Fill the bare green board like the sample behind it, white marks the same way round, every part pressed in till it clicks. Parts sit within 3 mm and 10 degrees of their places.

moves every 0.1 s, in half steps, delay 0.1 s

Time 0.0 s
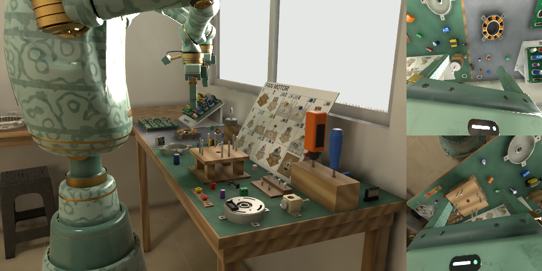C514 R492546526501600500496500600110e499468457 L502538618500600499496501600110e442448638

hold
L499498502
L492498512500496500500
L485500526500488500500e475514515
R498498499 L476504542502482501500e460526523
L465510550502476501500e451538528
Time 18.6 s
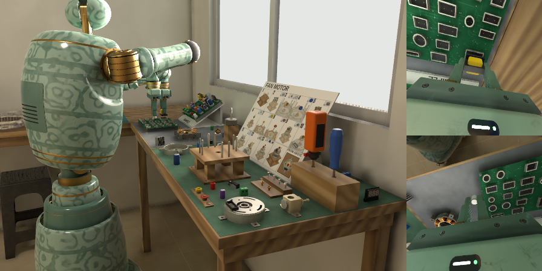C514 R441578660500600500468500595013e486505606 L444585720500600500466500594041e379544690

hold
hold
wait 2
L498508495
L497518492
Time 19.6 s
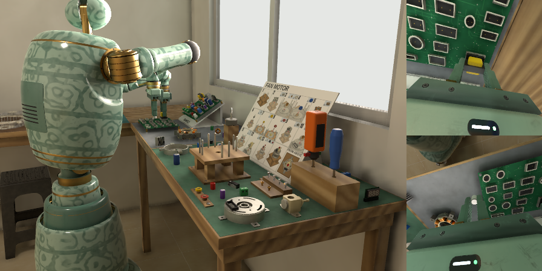C514 R441578659500600500468500595013e485504606 L444589719500600500466500594042e380546689

hold
hold
hold
L499518497
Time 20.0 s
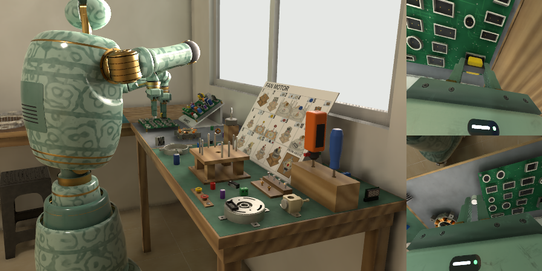C514 R441578659500600500468500595013e486505606 L444590719500600500466500594041e379546689

L499524497
L497526496
L499524497
L499510497
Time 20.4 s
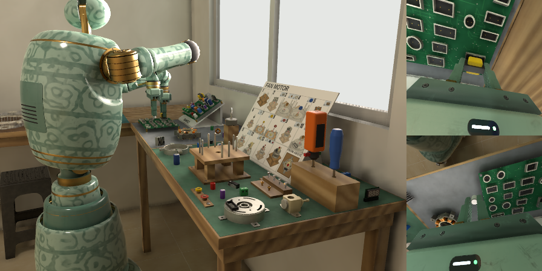C514 R441578659500600500468500595013e486505606 L444590719500600500466500594041e379546689

L499496497
L499492497
hold
hold
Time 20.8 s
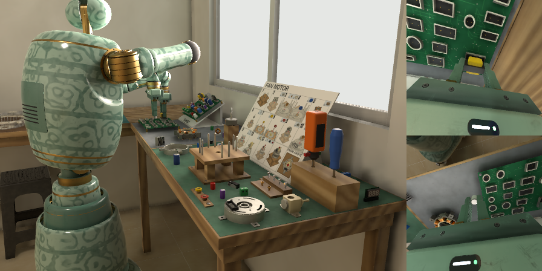C514 R441579660500600500468500595013e486505606 L444590719500600500466500594041e379547690

hold
L501492498500500500511
hold
hold
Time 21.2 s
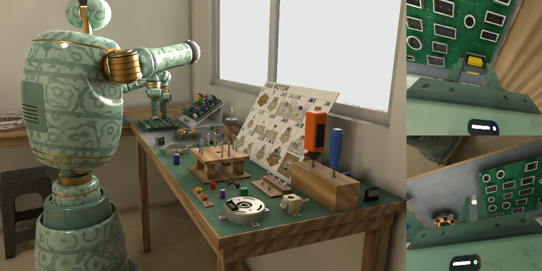C514 R441578660500600500468500595013e486504606 L445589719501600500466500594052e379546690

hold
R497500501 L498498499
R489502506 L497480496
R478506514500498500500 L496458494
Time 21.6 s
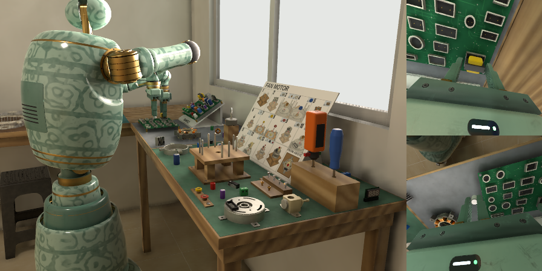C514 R440579660500600500468500595013e485505607 L444588719500600500466500594052e379546690

R464516525 L494442484
R452526533500496500500 L493438472
R461530526 L489444457
R478528514 L484458444e470474526
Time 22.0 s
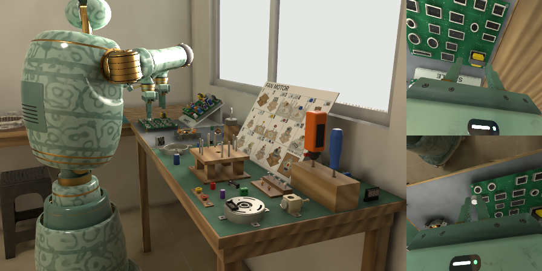C514 R432584666500600499465501594013e476509613 L443575713501600500466500594052e376541693

R491516505 L484476444e470478521
L487490452
L491496472
hold
